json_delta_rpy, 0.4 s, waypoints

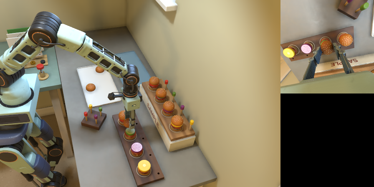R 541 -143 125, 0 0 -100, -21 98 0, 48. Base. Camera 426 -918 1044, 15 71 -69, 99 -16 4

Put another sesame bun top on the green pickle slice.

{"arm": {"position": {"x": 3.1, "y": -9.4, "z": -22.4}, "rotation": {"roll": -0.2, "pitch": -0.3, "yaw": 0.6}, "grip": 0.34}, "base": {"forward": 0.0, "left": -0.1, "turn_left": 0.0}}
